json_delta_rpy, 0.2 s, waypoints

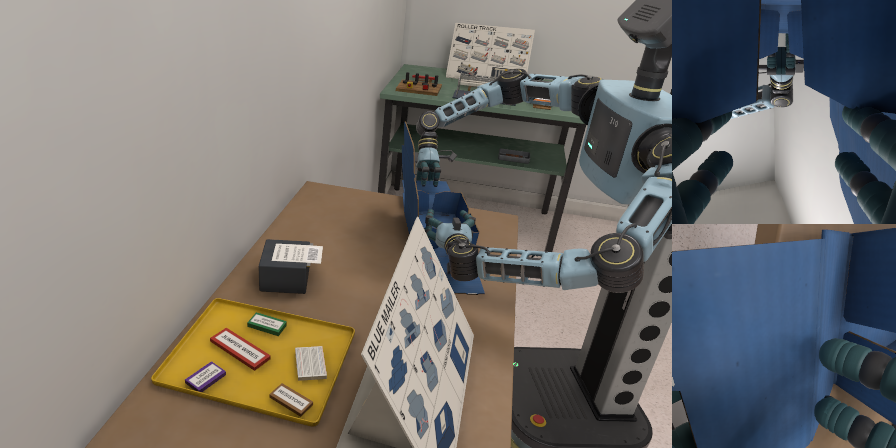R 490 -257 32, 0 65 -76, 0 76 65, 34, tips 18 -25 110, 19 25 110, -19 25 109, -19 -25 110. L 497 58 101, 0 -100 -7, 100 0 0, 63, tips 18 42 131, 19 -38 131, -19 -41 131, -19 41 131. Base. Camera 816 1330 795, -2 -87 -49, -100 1 4

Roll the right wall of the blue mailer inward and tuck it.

{"right": {"position": {"x": 1.4, "y": 20.8, "z": 45.2}, "rotation": {"roll": 13.2, "pitch": 0.0, "yaw": 0.0}, "grip": 0.30, "thumb": {"thumb_x": 0.0, "thumb_y": -0.1, "thumb_z": 0.0}, "index": {"index_x": 0.0, "index_y": 0.1, "index_z": 0.0}, "middle": {"middle_x": 0.0, "middle_y": 0.4, "middle_z": 0.5}, "ring": {"ring_x": 0.0, "ring_y": -0.1, "ring_z": 0.0}}, "left": {"position": {"x": -0.1, "y": 0.1, "z": -6.5}, "rotation": {"roll": 0.0, "pitch": 0.2, "yaw": 0.2}, "grip": 0.61, "thumb": {"thumb_x": 1.2, "thumb_y": 0.5, "thumb_z": 0.0}, "index": {"index_x": 0.0, "index_y": -3.0, "index_z": 0.0}, "middle": {"middle_x": 0.0, "middle_y": -0.4, "middle_z": 0.0}, "ring": {"ring_x": 0.0, "ring_y": 0.4, "ring_z": 0.0}}}
